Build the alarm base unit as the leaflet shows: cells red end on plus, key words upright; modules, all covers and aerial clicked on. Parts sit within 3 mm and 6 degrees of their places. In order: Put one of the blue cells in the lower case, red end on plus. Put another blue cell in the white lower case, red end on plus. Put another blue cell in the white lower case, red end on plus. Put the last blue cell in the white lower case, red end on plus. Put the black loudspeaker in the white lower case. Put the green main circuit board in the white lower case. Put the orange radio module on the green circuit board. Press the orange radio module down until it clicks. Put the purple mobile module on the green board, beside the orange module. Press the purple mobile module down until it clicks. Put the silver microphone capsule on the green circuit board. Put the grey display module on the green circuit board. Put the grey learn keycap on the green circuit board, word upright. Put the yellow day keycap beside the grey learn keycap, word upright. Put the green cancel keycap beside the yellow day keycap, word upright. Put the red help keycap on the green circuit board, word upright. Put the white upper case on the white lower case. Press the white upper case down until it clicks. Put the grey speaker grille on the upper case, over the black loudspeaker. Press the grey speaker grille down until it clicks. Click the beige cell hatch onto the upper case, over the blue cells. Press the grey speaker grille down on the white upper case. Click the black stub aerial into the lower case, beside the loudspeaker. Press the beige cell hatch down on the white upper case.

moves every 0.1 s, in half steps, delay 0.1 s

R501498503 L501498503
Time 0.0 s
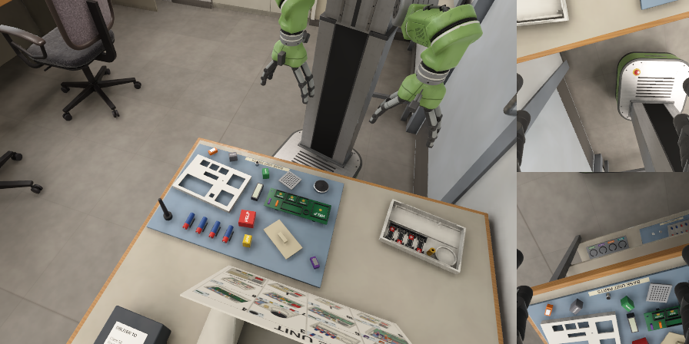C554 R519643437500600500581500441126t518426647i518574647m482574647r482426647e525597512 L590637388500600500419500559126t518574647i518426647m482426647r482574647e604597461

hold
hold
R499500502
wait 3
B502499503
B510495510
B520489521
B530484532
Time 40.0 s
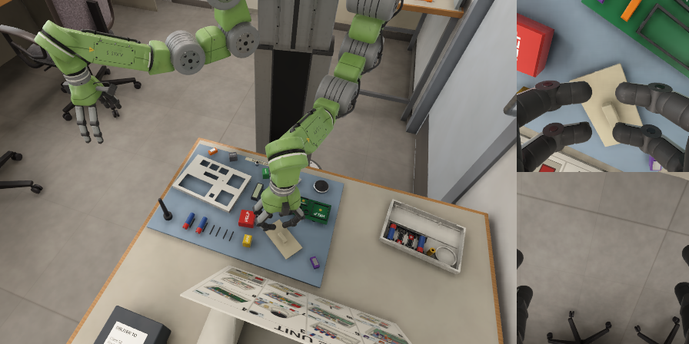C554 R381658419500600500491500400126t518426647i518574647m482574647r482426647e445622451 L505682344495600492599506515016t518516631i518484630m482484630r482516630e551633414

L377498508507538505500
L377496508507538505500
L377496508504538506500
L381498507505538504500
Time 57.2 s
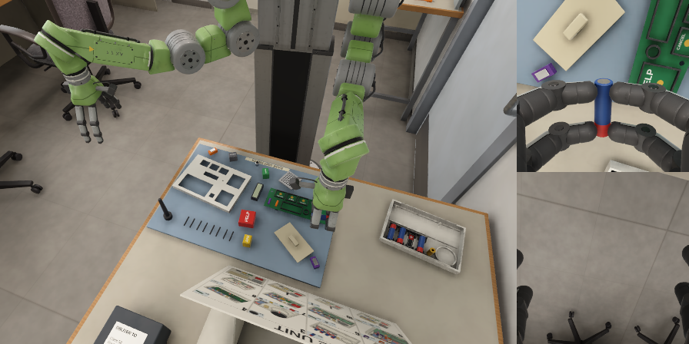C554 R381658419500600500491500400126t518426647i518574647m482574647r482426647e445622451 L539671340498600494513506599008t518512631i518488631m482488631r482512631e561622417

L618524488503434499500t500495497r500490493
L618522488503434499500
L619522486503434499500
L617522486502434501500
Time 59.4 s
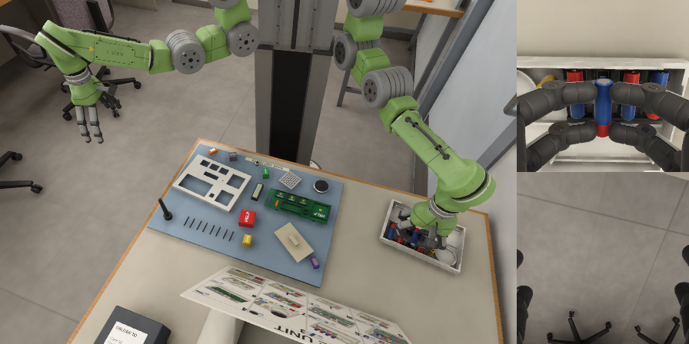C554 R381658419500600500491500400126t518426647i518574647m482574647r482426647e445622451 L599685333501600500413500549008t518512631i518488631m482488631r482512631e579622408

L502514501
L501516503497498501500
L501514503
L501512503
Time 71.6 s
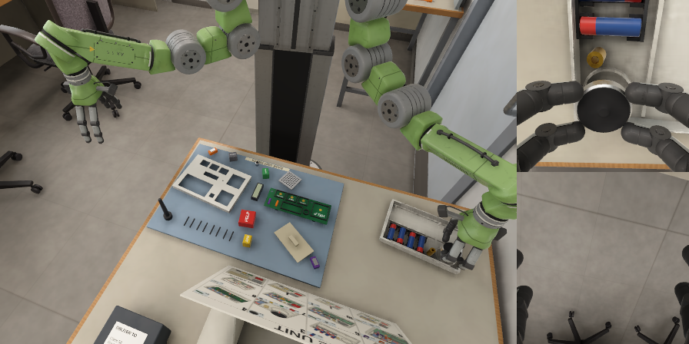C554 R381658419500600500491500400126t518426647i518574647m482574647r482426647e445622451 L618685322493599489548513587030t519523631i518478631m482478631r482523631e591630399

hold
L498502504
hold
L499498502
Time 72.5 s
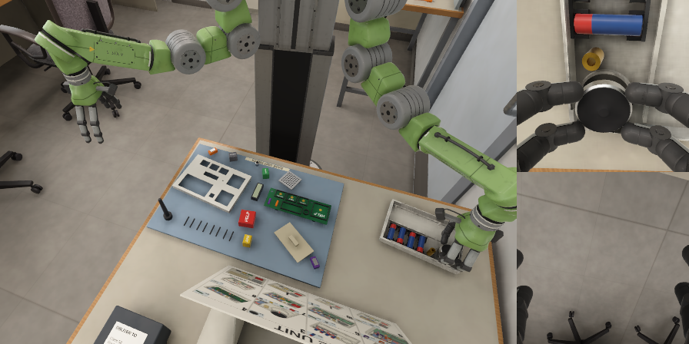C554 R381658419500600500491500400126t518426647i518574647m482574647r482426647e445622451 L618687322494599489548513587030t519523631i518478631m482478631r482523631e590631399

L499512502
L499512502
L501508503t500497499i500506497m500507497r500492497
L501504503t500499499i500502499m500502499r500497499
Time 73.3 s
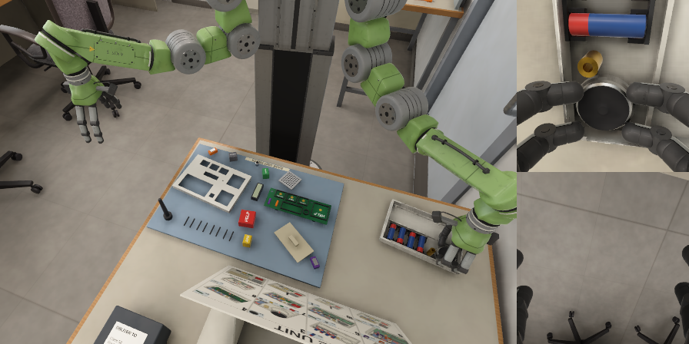C554 R381658419500600500491500400126t518426647i518574647m482574647r482426647e445622451 L618691322494599488548513587031t519525631i518478630m482477631r482524631e590633400

Li500497501r500502500
L500498500i500497501
L500492500
L498482504i500497501
L488472508m500499500
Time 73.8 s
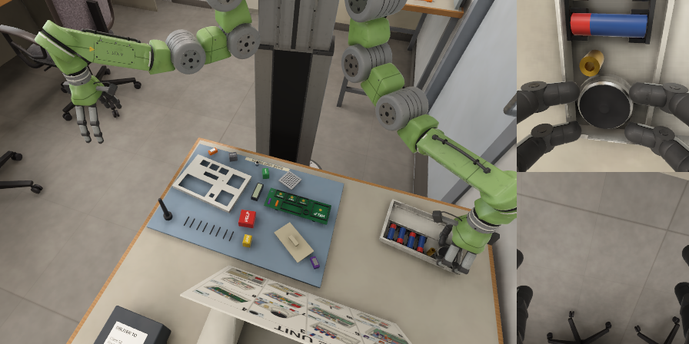C554 R381658419500600500491500400126t518426647i518574647m482574647r482426647e445622451 L618689322494599488548513587036t519526630i518475630m482475631r482526631e590632400

L473466512t500501500i500498500m500498500r500501500
L447468523503498499500i500499500
L423474532504496500500
L403484538505496498500
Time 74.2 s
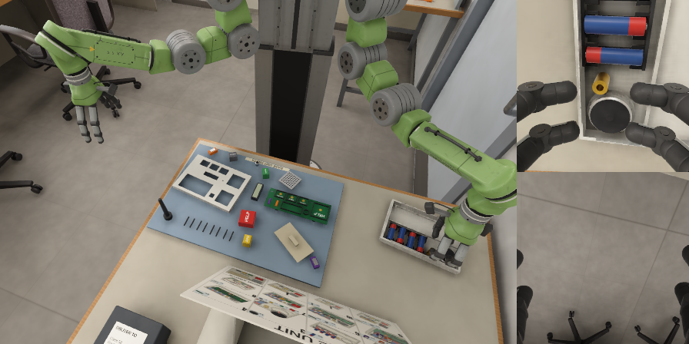C554 R381658419500600500491500400126t518426647i518574647m482574647r482426647e445622451 L610683325495599489547512587038t519527630i518473631m482473631r482527631e587632403

L389492544505496498500
L384496546504494500500
L384498546506494501500
L384498546506496501500r500500499
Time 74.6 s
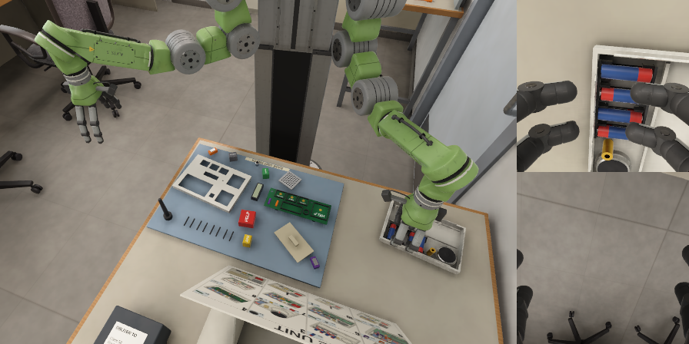C554 R381658419500600500491500400126t518426647i518574647m482574647r482426647e445622451 L586681335497600491544509589038t519527630i518473631m482473631r482527631e576633414

L384498546506496501500e467502536
L383498547506494501500
L383498547506494501500
L384496546506496501500e476496520
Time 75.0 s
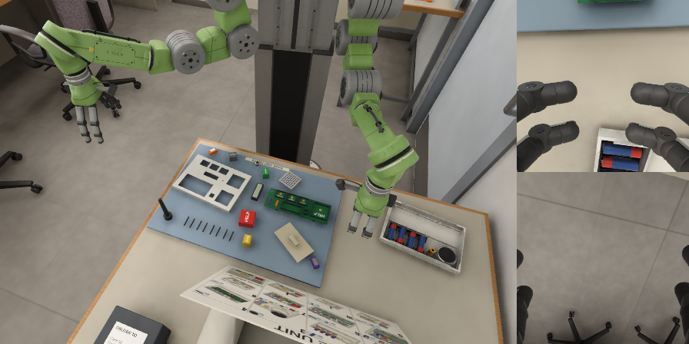C554 R381658419500600500491500400126t518426647i518574647m482574647r482426647e445622451 L561681344499600494540506591038t519527630i518473631m482473631r482527630e568633423

L386498546506496501500e476500511
L387500545506494501500e475500507
L392500543506494501500e475502502
L410504537e477502499
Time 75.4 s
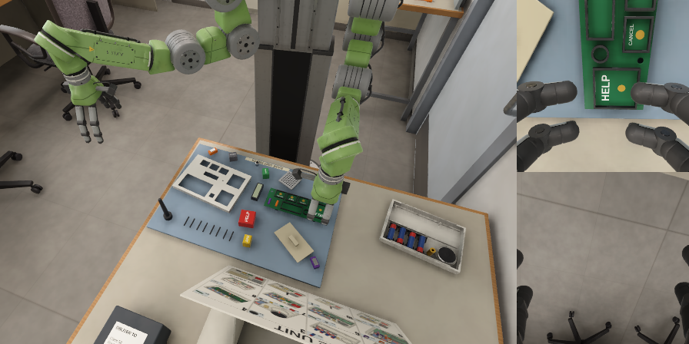C554 R381658419500600500491500400126t518426647i518574647m482574647r482426647e445622451 L536680354500600498537502593038t519527630i518473631m482473631r482527630e563633426

L431508529504498502500e481500498
L460508517e488500497
L483508510502498501500
L496506505
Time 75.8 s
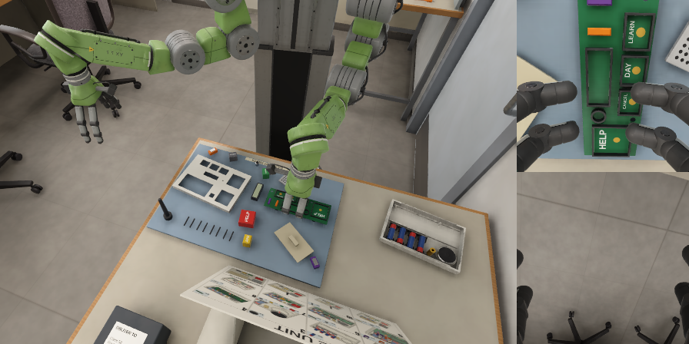C554 R380658419500600500491500400126t518426647i518574647m482574647r482426647e445622451 L523682359501600500536500593038t519527630i518473631m482473631r482527630e559633426

hold
hold
L502498501
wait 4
L504498502
hold
hold
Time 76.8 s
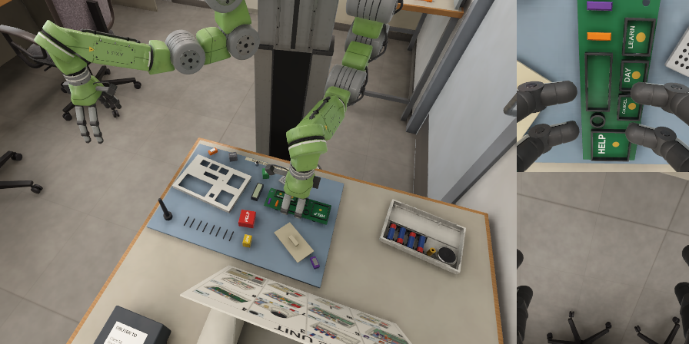C554 R381658419500600500491500400126t518426647i518574647m482574647r482426647e445622451 L523682359500600500535500594038t519527630i518473631m482473631r482527630e559633426

hold
L501508503e501494503
L501516503
L501524503
L501530503499502502500t500498500i500502500m500502499r500498500
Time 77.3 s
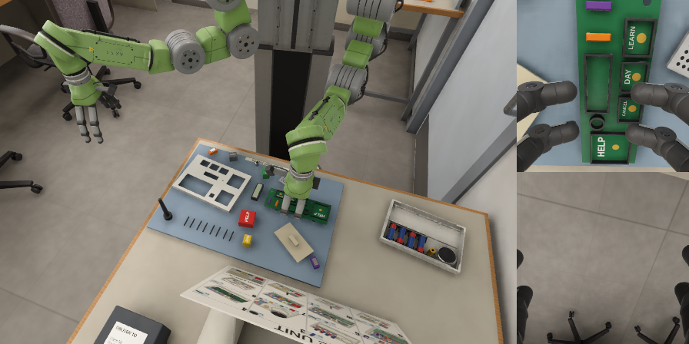C554 R381658419500600500491500400126t518426647i518574647m482574647r482426647e445621451 L523684359500600500535499594038t519527630i518473631m482473631r482527630e559632426

L501526503t500497499i500504498m500504498r500497499
L502518501t500498500i500502500m500502500r500498500
L502508501t500498499i500503499m500503499r500497499
Lt500500501i500499501m500499501r500500501
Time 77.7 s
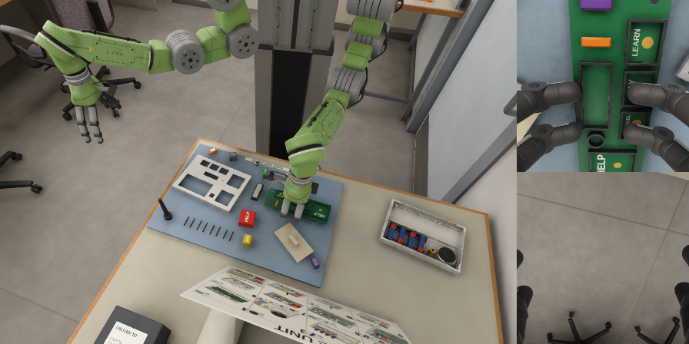C554 R381658419500600500491500400126t518426647i518574647m482574647r482426647e445622451 L523689360500600500536500593033t519525630i518476630m482476630r482525630e559635427

hold
Lt500496501i500504501m500504501r500496501
Lt500495500
Li500505500m500505500r500495500
Lt500499498i500503498m500503498r500497498
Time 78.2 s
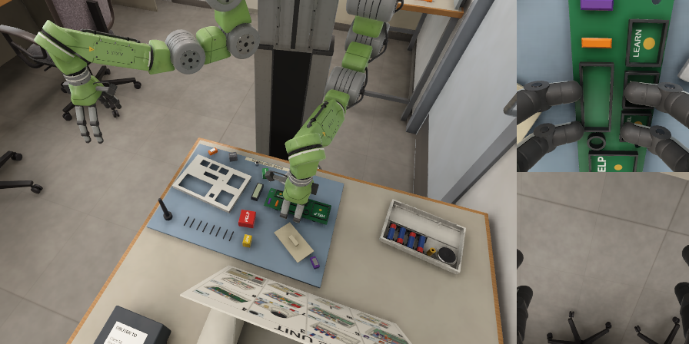C554 R381658419500600500491500400126t518426647i518574647m482574647r482426647e445622451 L522690360500600500536500593030t519523631i518477631m482477631r482523631e559635427

Lt500498498i500506497m500506497r500494497
Lr500495497
Lt500497499
Li500506497m500506497r500494497
Lt500496498i500507497m500507497r500493497
Li500508497m500508497r500492497
Lt500495498i500509496m500509496r500491496
L502498501
L504490502t500494497i500510495m500510495r500489495
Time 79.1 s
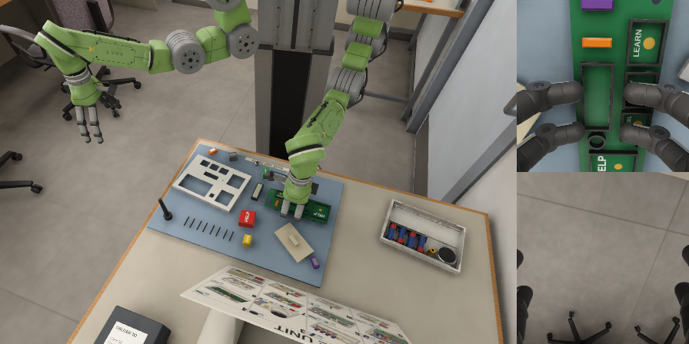C554 R381658419500600500491500400126t518426647i518574647m482574647r482426647e445622451 L522689360500600500536500593029t519523630i518478630m482478630r482522630e559635427

L515480496
L534472487
L561472474500502500500
L586480463500504500500
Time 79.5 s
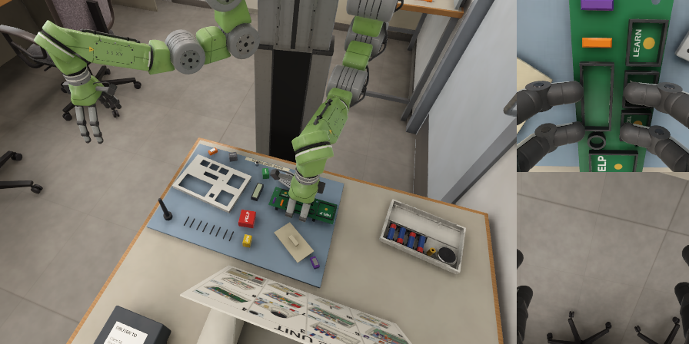C554 R381658419500600500491500400126t518426647i518574647m482574647r482426647e445622451 L527685357500600500536500593029t519523630i518478630m482478630r482522630e560634427

L605488454501506498500
L614492449501506498500
L617492451498506499500
L620494459498506499500
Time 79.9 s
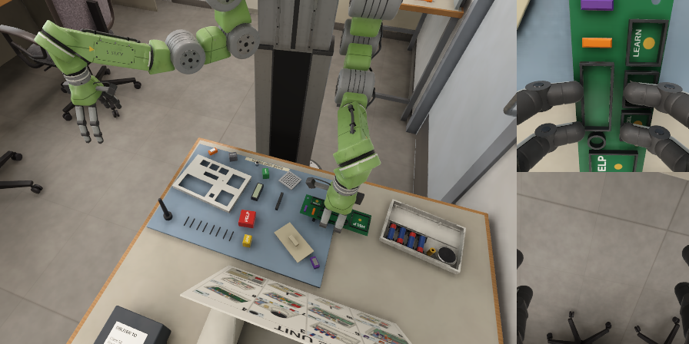C554 R381658419500600500491500400126t518426647i518574647m482574647r482426647e445622451 L550683347499600501540500592029t519523630i518478630m482478630r482522630e564633422

L624494471499506497500e530508476
L626494485499506497500
L628494497498506499500
L628492506498506499500
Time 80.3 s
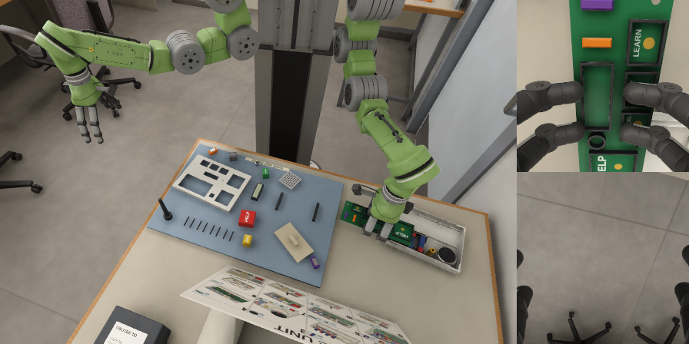C554 R381658419500600500491500400126t518426647i518574647m482574647r482426647e445622451 L577682341499600501544500590029t519523630i518478630m482478630r482522630e571634417

L627496509499504497500
L618500510499504497500
L597508507499504497500
L567516505
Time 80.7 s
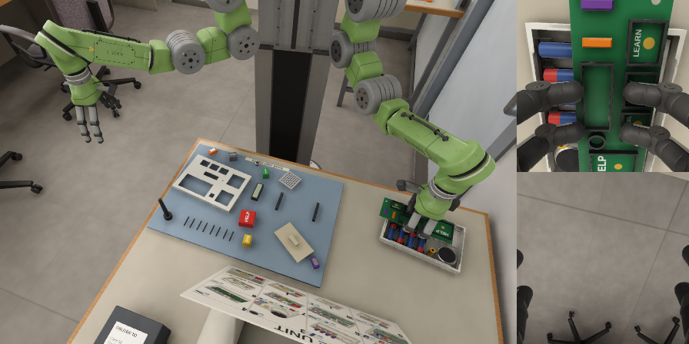C554 R381658419500600500491500400126t518426647i518574647m482574647r482426647e445622451 L603682343499600500547500588029t519523630i518478630m482478630r482522630e579634415

L540520504501502498500
L516516503
L504510502
hold
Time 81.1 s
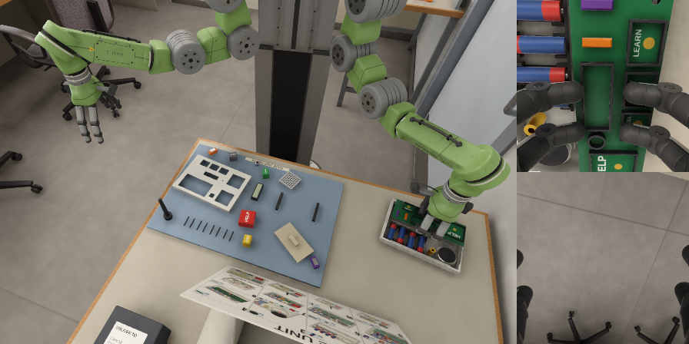C554 R381658419500600500491500400126t518426647i518574647m482574647r482426647e445622451 L610686343499600501549500587029t519523630i518478630m482478630r482522630e582635414

hold
L499500502498500499500
hold
hold
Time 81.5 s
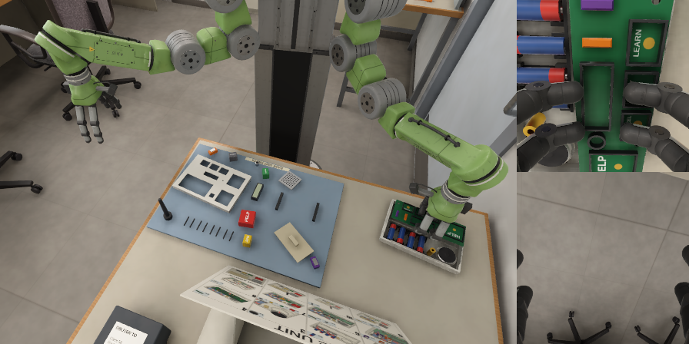C554 R381658419500600500491500400126t518426647i518574647m482574647r482426647e445622451 L610686343500600500549500587029t519523630i518478630m482478630r482522630e582636414

L500502500
L499508502
L499514502
L499518502
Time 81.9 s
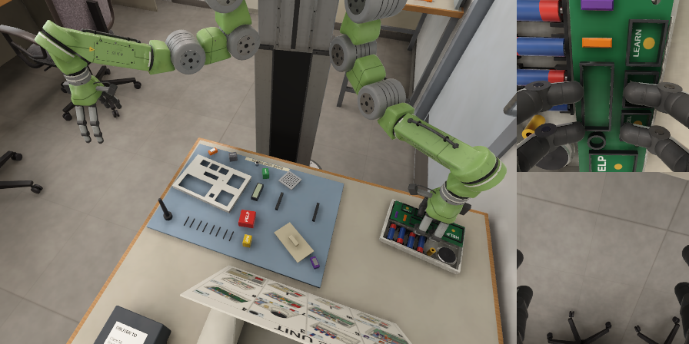C554 R381658419500600500491500400126t518426647i518574647m482574647r482426647e445622451 L610688343500600500549500587029t519523630i518478630m482478630r482522630e582636414

L499514502
L499510502t500495499i500508497m500508497r500492497
L500506500t500498499i500503499m500503499r500497499
Lt500501500i500499500m500499500r500501500
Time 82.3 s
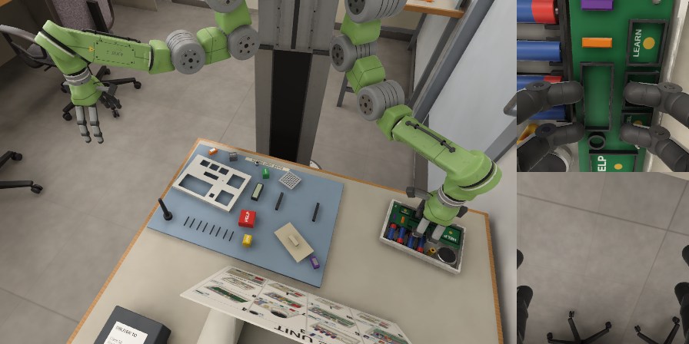C554 R381658419500600500491500400126t518426647i518574647m482574647r482426647e445622451 L610690343500600500549500587029t519523630i518478630m482478630r482523631e582638414

Lt500502500i500498500m500498500
Lt500502500i500497500m500497500r500502500
L501504503t500503500i500497500r500503500
Lr500502500
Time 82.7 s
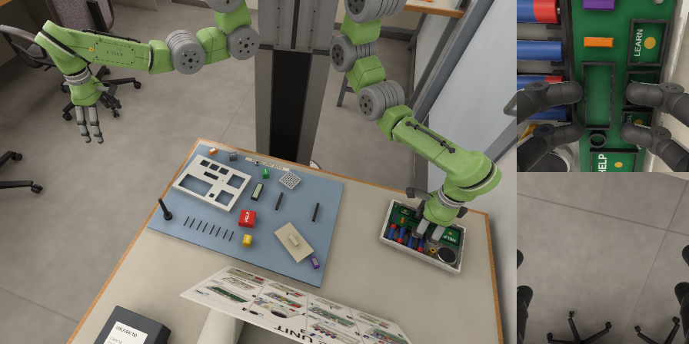C554 R381658419500600500491500400126t518426647i518574647m482574647r482426647e445622451 L610690343500600500549500587031t519524630i518477630m482476631r482524631e582638414

Li500497501
Lt500502501
Li500497501
hold
L501494503
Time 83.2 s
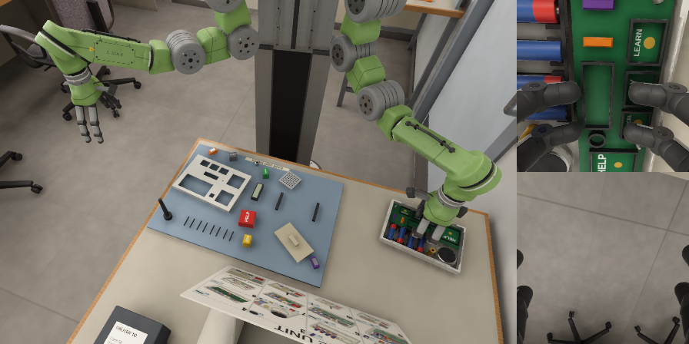C554 R381658419500600500491500400126t518426647i518574647m482574647r482426647e445622451 L610690343500600500549500587034t519526630i518475630m482475631r482525631e582638414

L501482503
L501460503m500499500
L499446502t500499500i500501500
L499450502i500501500
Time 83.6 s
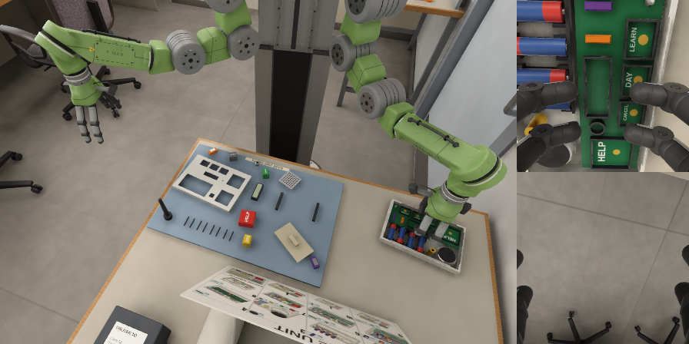C554 R381658419500600500491500400126t518426647i518574647m482574647r482426647e445622451 L610685343500600500549500587038t519527631i518473631m482475631r482525631e582636414

L501466503
L501484503
L502494501
hold
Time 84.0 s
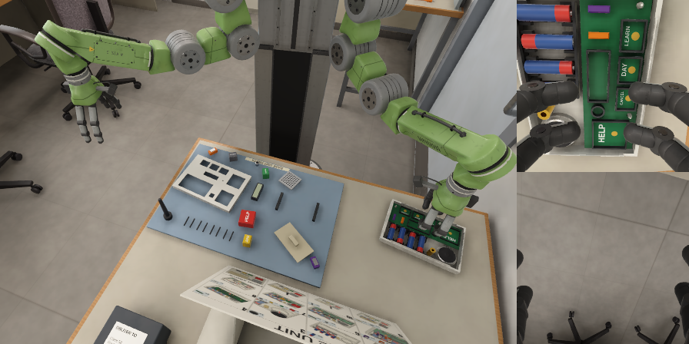C554 R381658419500600500491500400126t518426647i518574647m482574647r482426647e445622451 L610679343500600500549500587036t519526631i518474631m482474631r482525631e582632414

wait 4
L499500502
hold
hold
hold
B499492500
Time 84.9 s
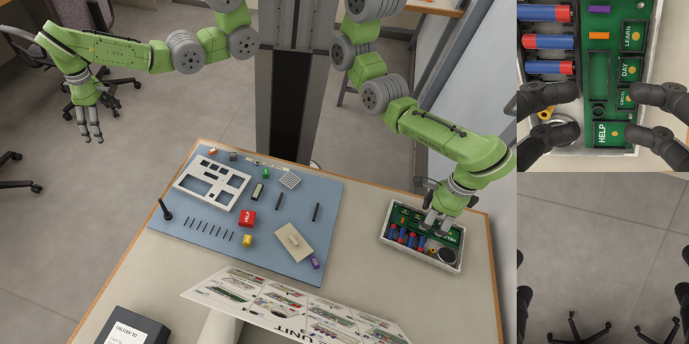C554 R381658419500600500491500400126t518426647i518574647m482574647r482426647e445622451 L610679343500600500549500587036t519526631i518474631m482474631r482525631e582632414

B496478500
L494496504 B493465500
B492460499
B493464499
